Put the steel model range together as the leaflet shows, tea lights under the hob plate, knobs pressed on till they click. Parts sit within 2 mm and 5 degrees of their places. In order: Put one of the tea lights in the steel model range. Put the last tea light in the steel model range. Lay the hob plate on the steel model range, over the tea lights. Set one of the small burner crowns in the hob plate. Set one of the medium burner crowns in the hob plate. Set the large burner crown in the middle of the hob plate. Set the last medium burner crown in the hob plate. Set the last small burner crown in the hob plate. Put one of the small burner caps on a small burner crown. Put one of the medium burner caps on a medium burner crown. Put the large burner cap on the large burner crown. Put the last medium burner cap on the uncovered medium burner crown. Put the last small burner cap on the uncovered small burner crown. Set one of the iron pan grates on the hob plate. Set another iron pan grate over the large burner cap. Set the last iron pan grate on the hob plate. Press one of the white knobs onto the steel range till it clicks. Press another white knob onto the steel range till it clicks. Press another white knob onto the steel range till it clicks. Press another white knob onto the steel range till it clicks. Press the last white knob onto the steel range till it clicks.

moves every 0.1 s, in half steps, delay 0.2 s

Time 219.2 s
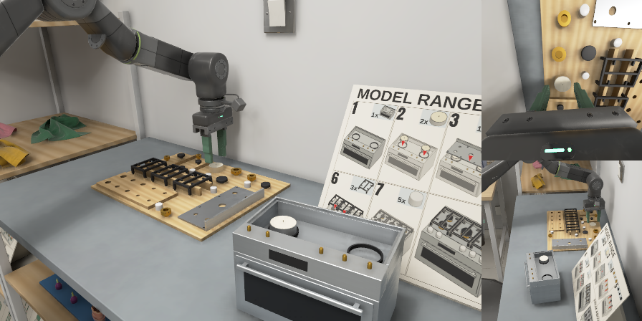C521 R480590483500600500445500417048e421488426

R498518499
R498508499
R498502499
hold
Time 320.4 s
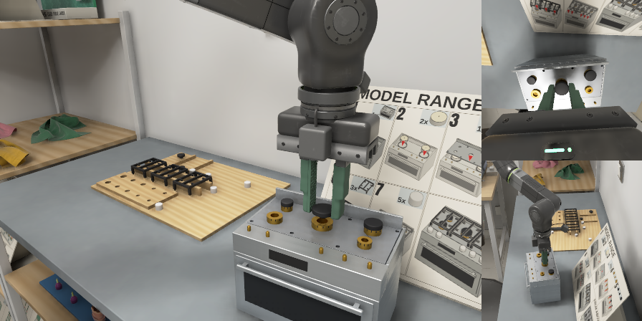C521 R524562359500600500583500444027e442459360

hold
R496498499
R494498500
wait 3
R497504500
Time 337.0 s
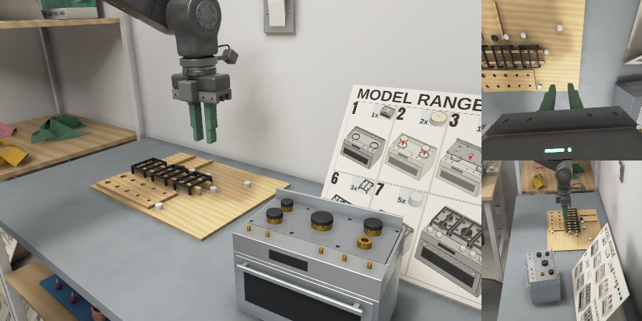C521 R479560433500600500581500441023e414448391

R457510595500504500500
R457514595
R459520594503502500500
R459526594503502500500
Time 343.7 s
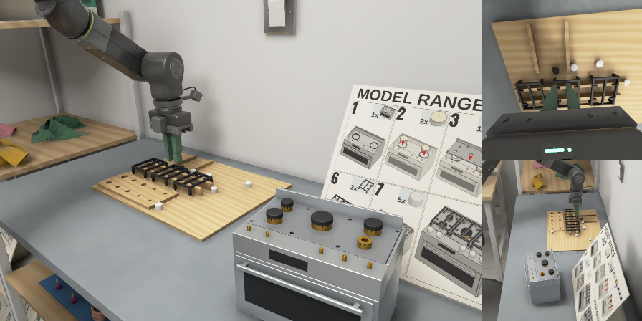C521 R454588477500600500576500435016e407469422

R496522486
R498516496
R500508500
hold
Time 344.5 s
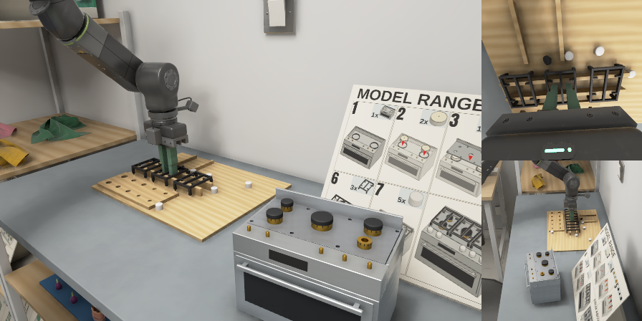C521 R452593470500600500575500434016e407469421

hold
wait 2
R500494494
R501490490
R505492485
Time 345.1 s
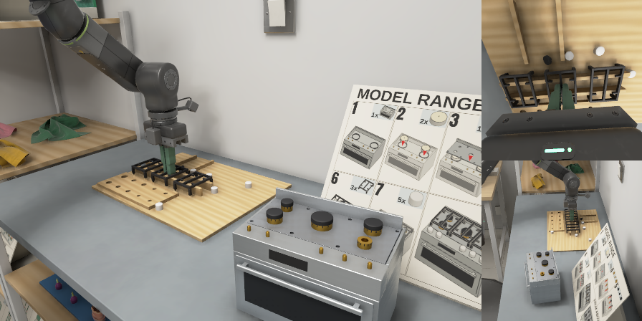C521 R452593470500600500575500434003e407469421

R506498481
R503502484
R501504490
hold
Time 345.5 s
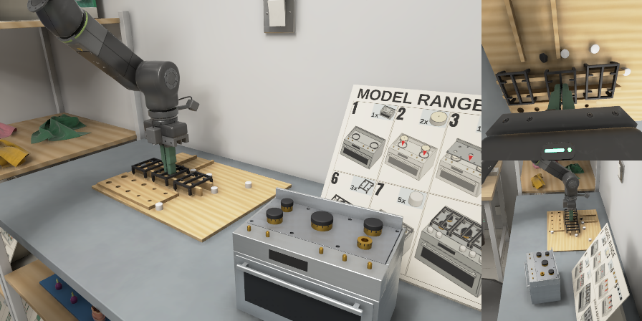C521 R453592467500600500575500434003e408467420

hold
hold
R498500499500500500510
hold
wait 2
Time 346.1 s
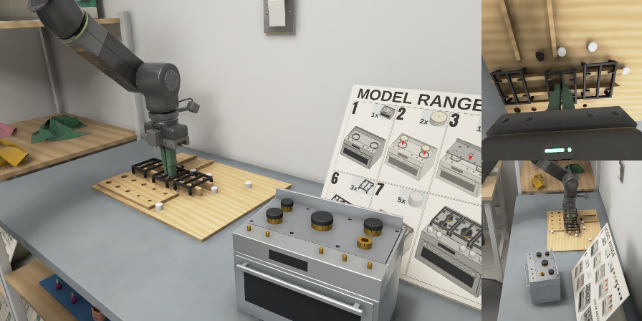C521 R453593466500600500575500434003e408467420

hold
hold
R498492499
R498478499
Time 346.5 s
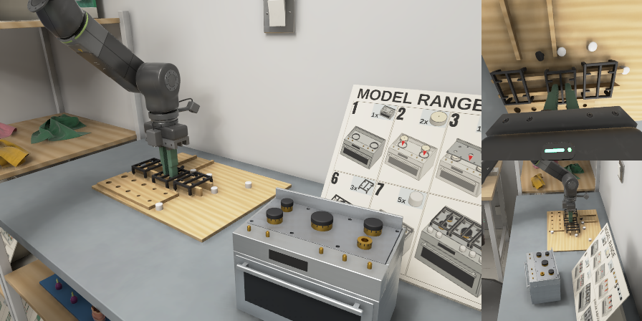C521 R453593466500600500575500434013e408467420

R499470504
R497470513
R494476519499492502514
R493486518493478505500
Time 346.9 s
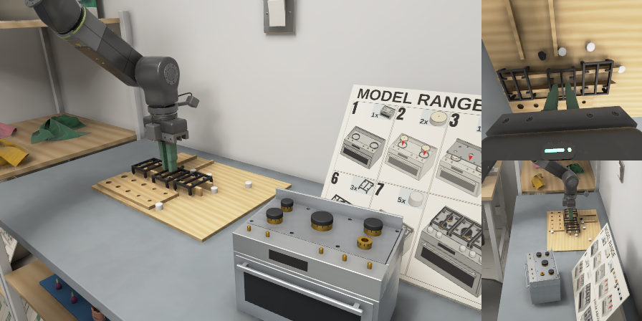C521 R453588467500600500575500434013e407465419

R491494513487460509500
R492496512480442511500
R494496510475432510500
R495496509472430508500
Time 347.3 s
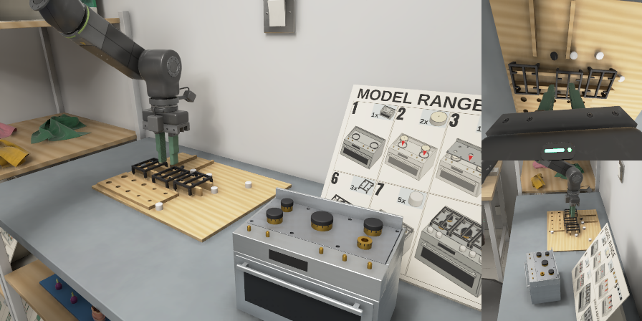C521 R451586471496600492588500452027e406467421

R496496510470430504500
R499498510470428501500
R501498511470428495500
R502496513471430491500
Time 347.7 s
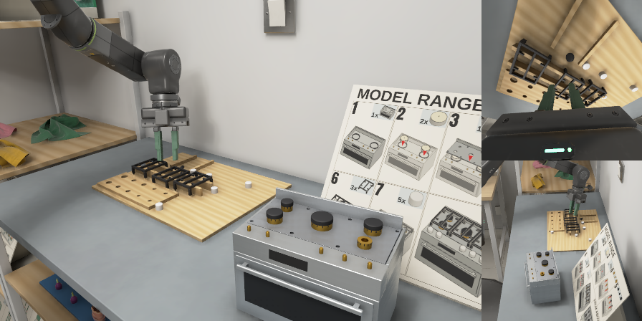C521 R451585474501596470600500503027e405476428

R504494514474430488500
R505496515475430486500
R506496518476430482500
R506496521479428479500
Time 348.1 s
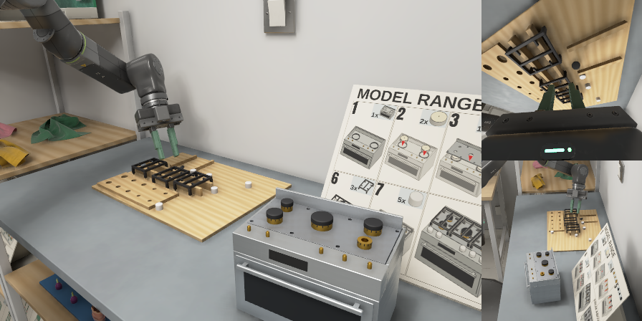C521 R451585476523588458588500547027e398482435

R503496521484436478500
R501498520490450484500
R500504521496468489500
R498510524
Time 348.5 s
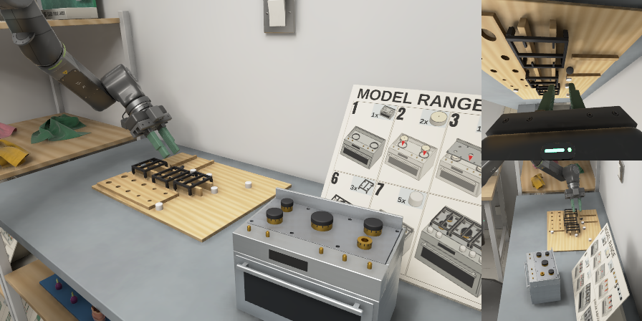C521 R452584481555576465554500584027e391482437

R496518520500498497500
R495524512
R497520503
R500510500
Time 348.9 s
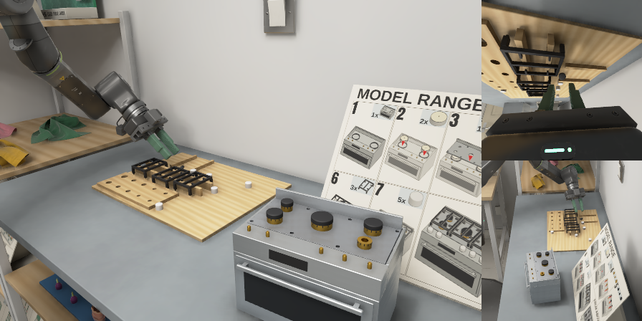C521 R452587486563572471541500591027e388484439

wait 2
R500498497
R501500496
R505504494
R511510494
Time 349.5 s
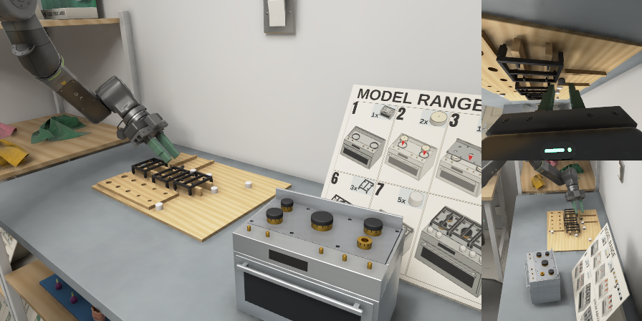C521 R452589487563572471541500591027e388486440

R515516492
R519518490
R518518489
R516514490
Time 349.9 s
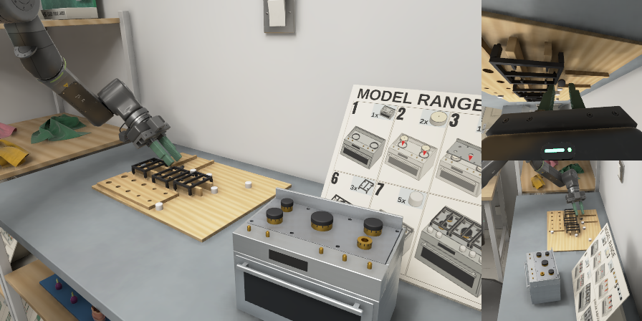C521 R454592486563572471541500591027e390488440

R511510494
R507506495
hold
hold
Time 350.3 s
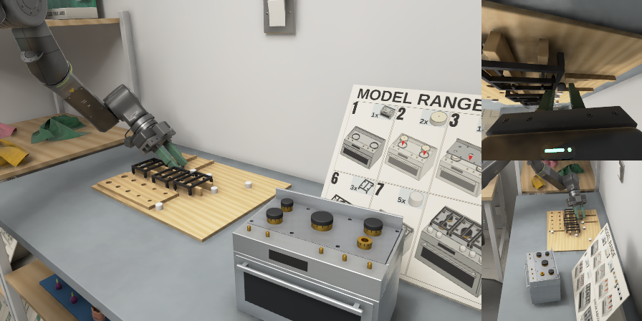C521 R457595484563572471541500591027e392490441

R500498497500500500483
hold
hold
hold
hold
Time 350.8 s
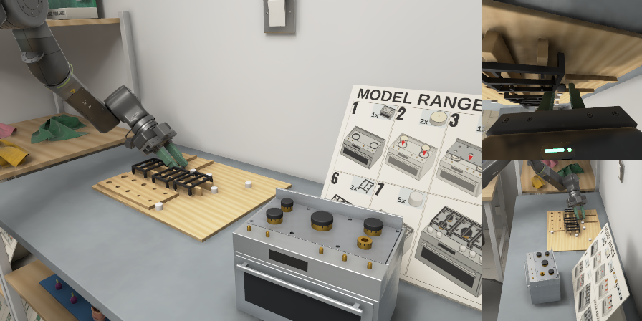C521 R457596484563572471541500591022e393490441

hold
R500484497
R500466497
R502442494
R505424488
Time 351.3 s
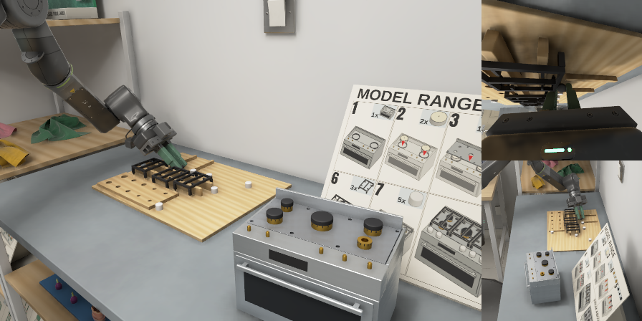C521 R457595484563572471541500591017e393489440

R511414475502508504500
R518414460502516507500
R527424444505524510500
R531436434508530512500
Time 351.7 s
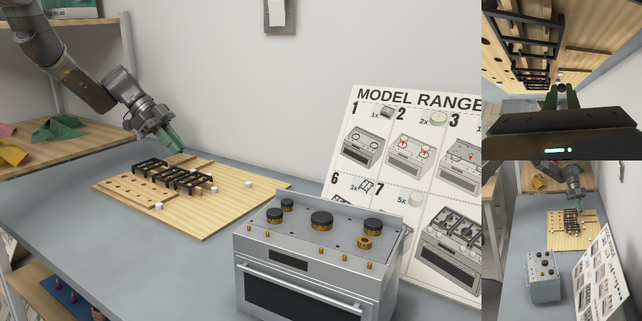C521 R458580482562573471543500590017e392479435

R536446425508532512500
R538456419508534512500
R541464416511534512500
R540470413511534512500
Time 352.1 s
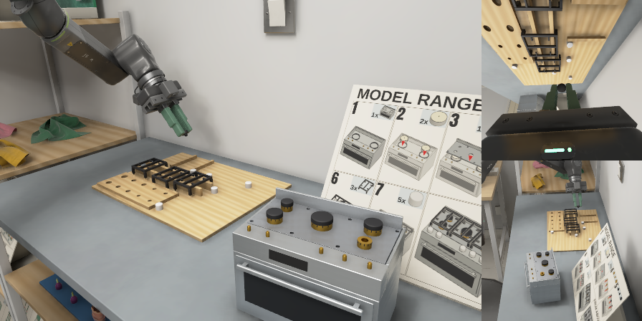C521 R465566468549579463560500580017e397468425

R540476413511534509500
R542482415511532509500
R542484415513532509500
R542488415513534509500
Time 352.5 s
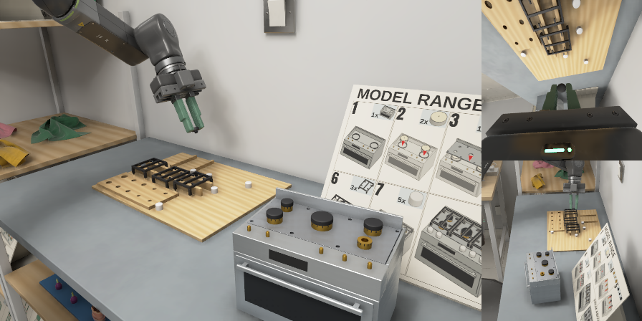C521 R474560450532586460578500562017e405460414

R542490415513534506500
R545492414513532506500
R545494414515532505500
R543496416515534505500
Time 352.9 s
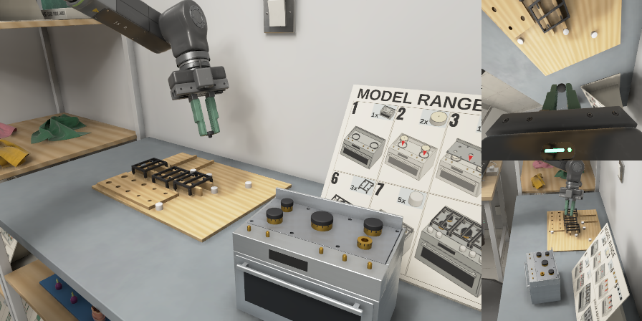C521 R483557432517591463591500541017e413456404

R543498416513534503500
R545498417514532502500
R545498417516532500500
R543498416516534500500
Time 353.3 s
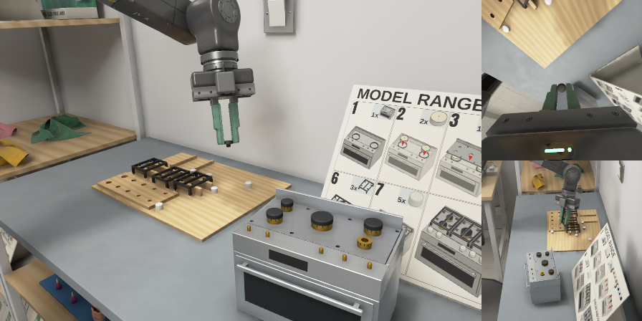C521 R492557416506595469598500520017e421454393

R545498417516534500500
R545500417515532497500
R548498417514532496500
R546498416514532496500
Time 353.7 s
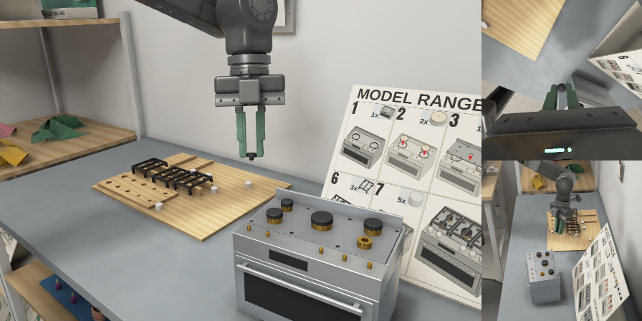C521 R503557396498598481600501493017e428453382

R547498419515532495500
R547498419515534495500
R548498417514534493500
R549500416514532493500
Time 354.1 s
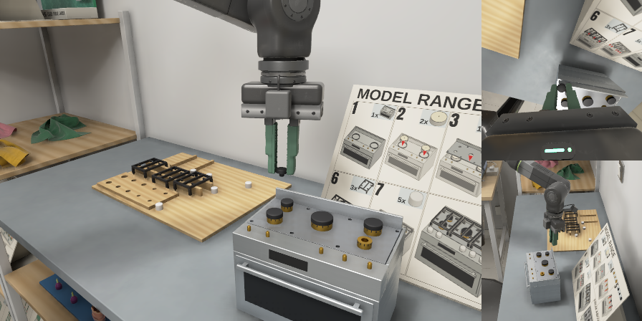C521 R513557381497600491596500472017e435454371

R549498416511526494500
R546500416507518495500
R542506420503510497500
R537512429
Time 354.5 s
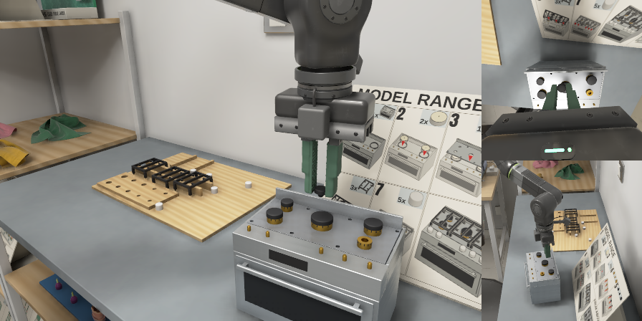C521 R524557363501600502586500450017e441457360

R524520454
R509522481
R500514494
hold
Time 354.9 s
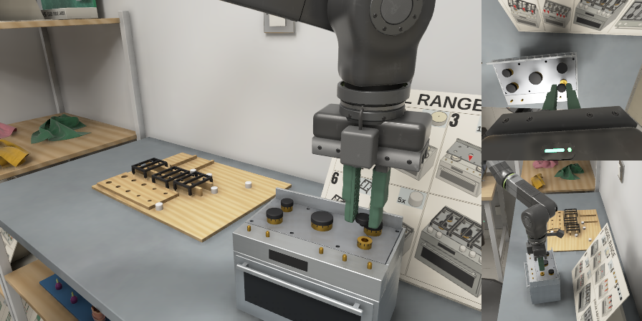C521 R533560346502600504583500444017e447463353

hold
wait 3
R496498502
hold
hold
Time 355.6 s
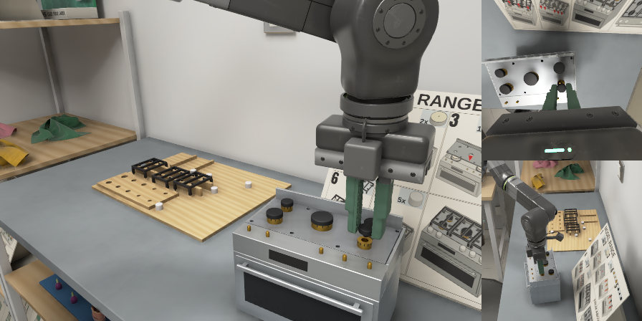C521 R534562346503600504583500444017e448464353

hold
R499502502
R499508502
R497510500
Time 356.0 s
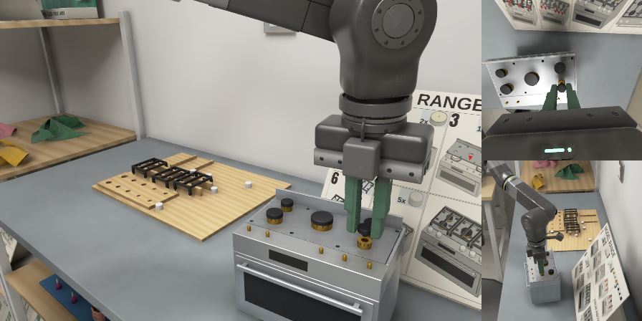C521 R533562346503600504583500444017e448464353

R496508499
R496508499
R497508500
hold
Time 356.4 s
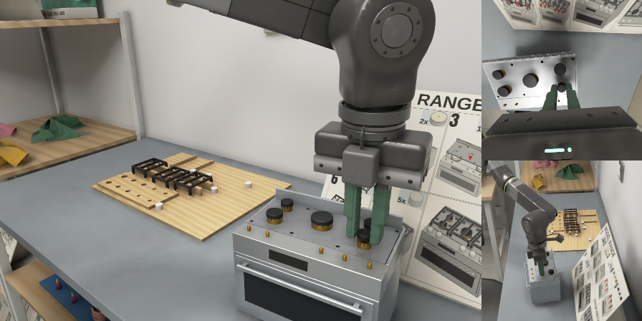C521 R533565346503600504583500444017e449464353

hold
R498500499501500498510
R498500499501500498506
hold
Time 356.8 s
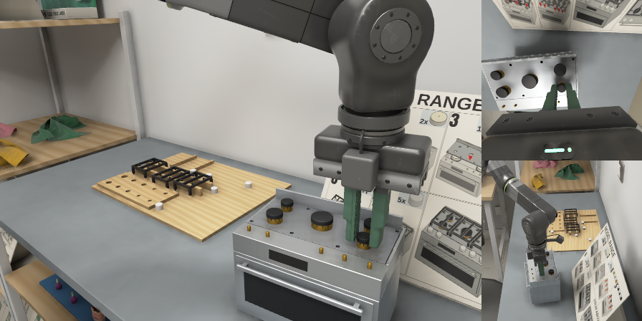C521 R533565346503600504583500444017e449465353

hold
hold
R497488500
R497474500
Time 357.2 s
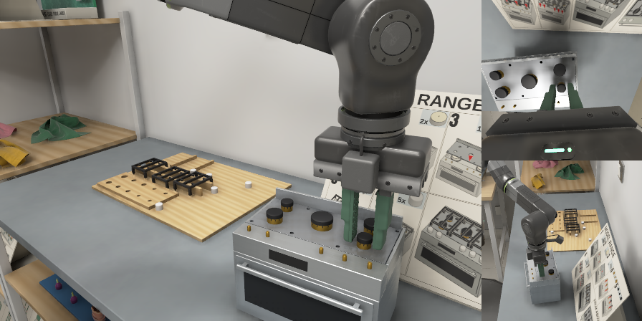C521 R533566346503600505583500444023e449465353

R486468519
R469472548500500500493
R453480573
R445488588
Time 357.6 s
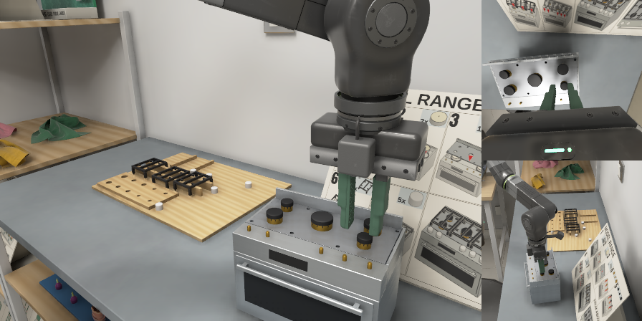C521 R532561349503600505583500444016e447463353

R442494595499502502500
R442496595499504502500
R440498594499504502500
R440498594499504502500
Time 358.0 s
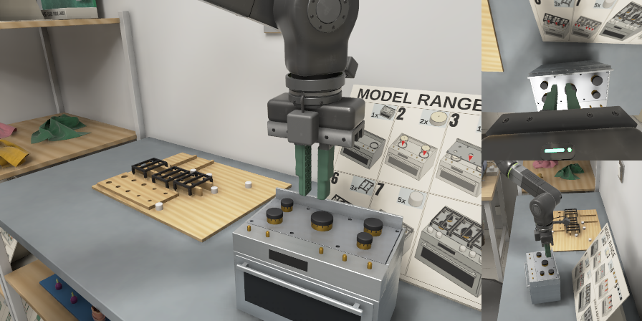C521 R521559368503600504582500443016e439455362

R440498594500504500500
R442498595502504501500
R442498595500504503500
R440498594499504502500
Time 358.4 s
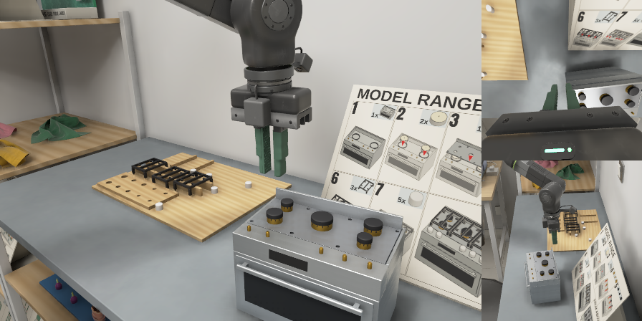C521 R508559388503600503581499441016e431451371

R440500594
R440500594499504502500
R442502595
R442506595502504501500
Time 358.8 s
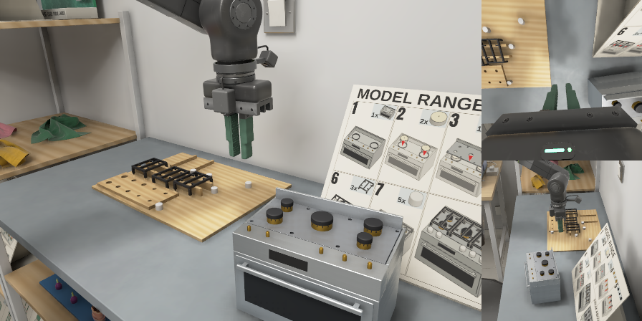C521 R496559409502600502579499439016e423449380

R440510594502504501500
R440514594499504502500
R442522592499504502500
R443530591
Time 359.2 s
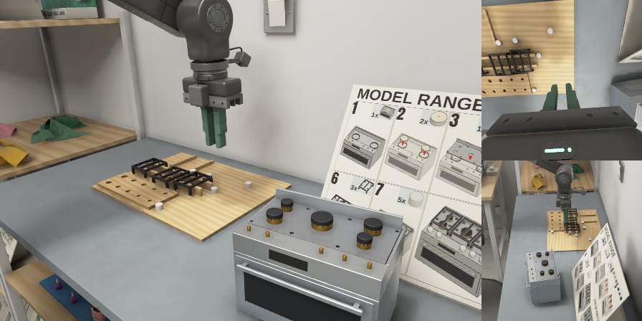C521 R485561427501600501577500437016e417449390

R448540585500502500500
R450554579500502500500
R461566561502502501500
R473574540
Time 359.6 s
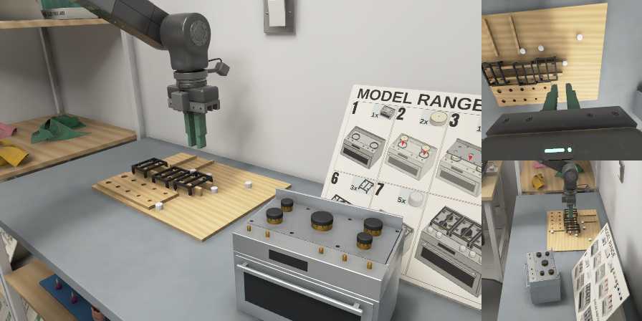C521 R472569448501600499576499435016e413454401

R487564518
R495546506
R497526500
hold
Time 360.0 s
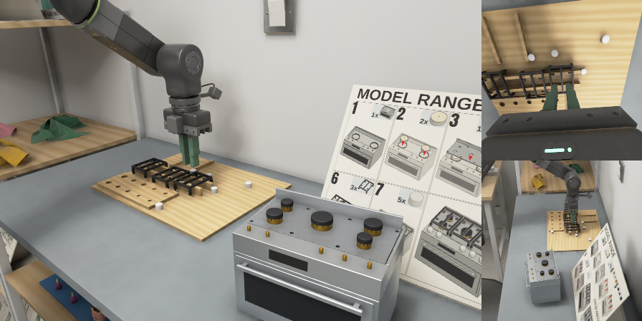C521 R468583456500600500575500434016e414462411

hold
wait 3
R501498498
hold
R500500497
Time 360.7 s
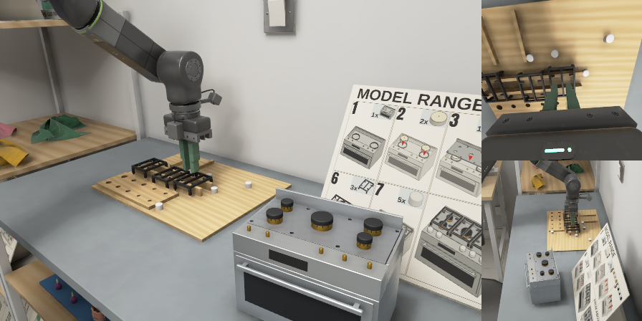C521 R468586456500600500575500434016e415464412

hold
hold
R498504499
R498512499
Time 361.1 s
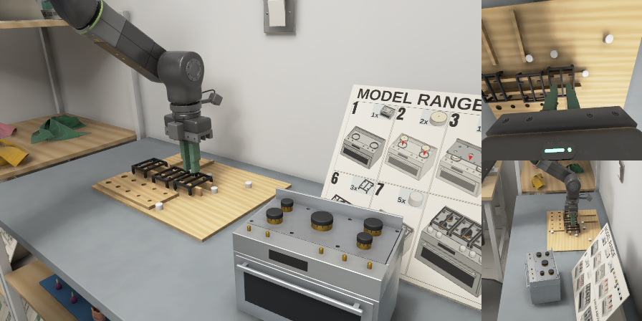C521 R468586456500600500575500434016e415464412

R498522499
R498526499
R498522499
R498516499
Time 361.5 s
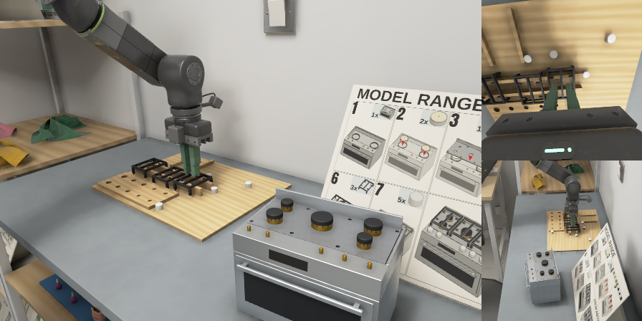C521 R468589456500600500575500434016e416466413

hold
hold
R498498499500502500484
hold
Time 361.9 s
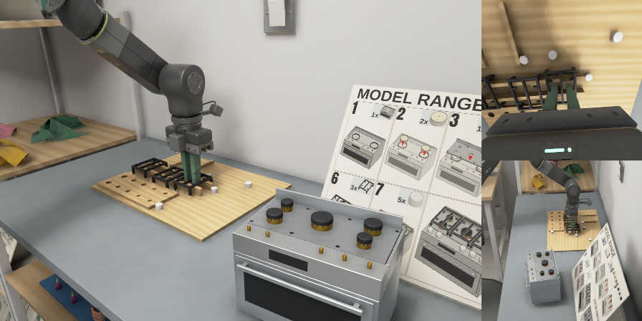C521 R468593456500600500575500434016e417468414

hold
hold
hold
hold
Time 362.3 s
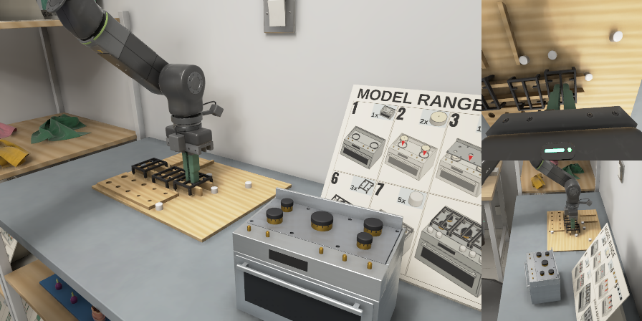C521 R468593456500600500575500433003e417468415

R498482499
R500464497
R500438494
R502418491
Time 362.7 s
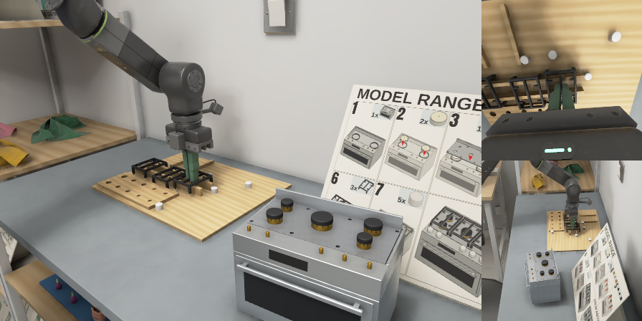C521 R468590456500600500575500433003e417467414

R510402477500498500500
R517400462
R527410441500496500500
R533424428500496500500
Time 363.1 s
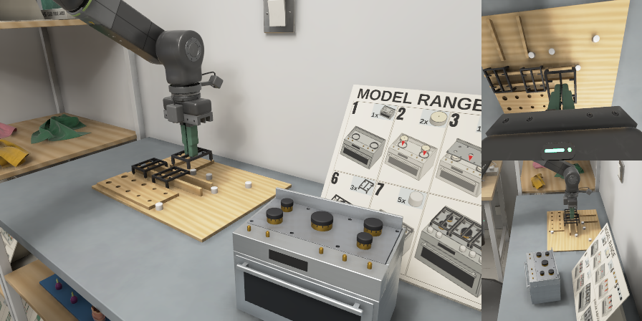C521 R469573453500600500575500434003e413458407

R539440415500496500500
R541454406497494500500
R545468402497494500500
R547476400498496499500
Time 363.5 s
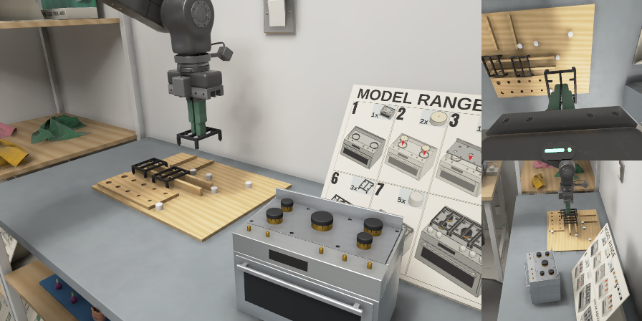C521 R476559439500600501577501436003e412449395

R548486399500496500500
R546492397500494500500
R546496397
R546496397498496499500
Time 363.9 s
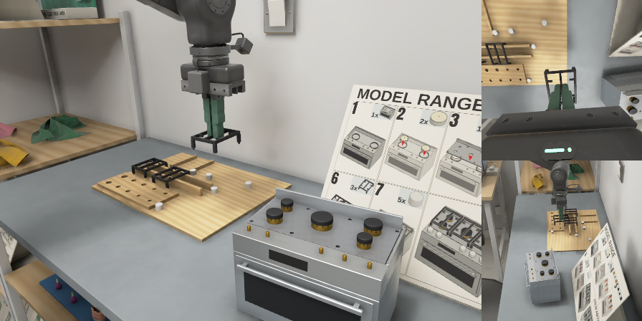C521 R486554418500600500579500439003e416446384

R548498399498494499500
R548498399
R546498397498496499500
R545500399
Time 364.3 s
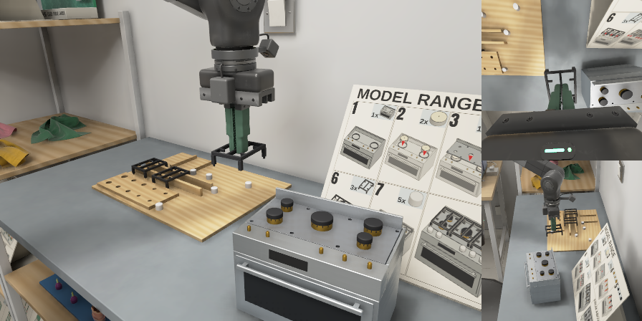C521 R498554393500600500582500443003e421445375

R541502406
R535504419500500500500
R523510446
R512514471
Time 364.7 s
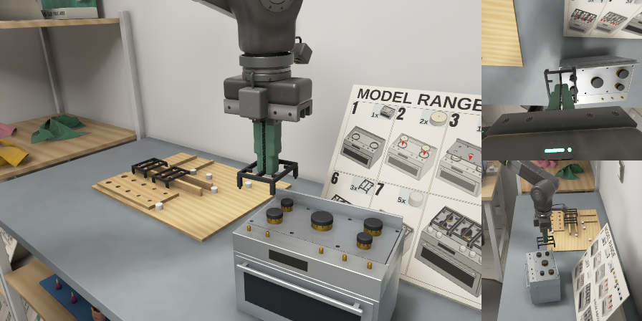C521 R508554373500600500583500444003e428448366

R504508490
hold
R496498499
hold
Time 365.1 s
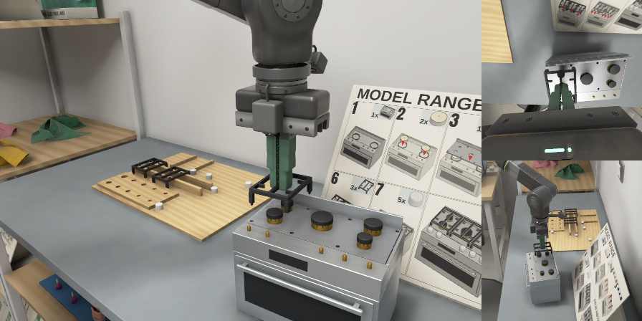C521 R511557367500600500583500444003e432450363

hold
R497504500
R497510500
R497518500
R497520500
